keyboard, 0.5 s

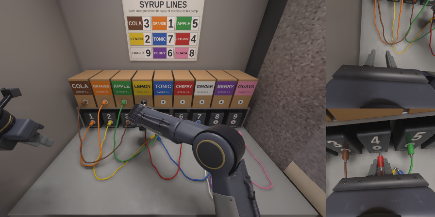R -97 446 551, 0 77 64, 100 0 0, 17. L -385 298 280, 0 90 43, 100 0 0, 30. Base. Head 0 31. Camera 515, 0 52 86, 100 0 0

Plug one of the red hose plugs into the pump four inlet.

R> a7 f9 w11 x16
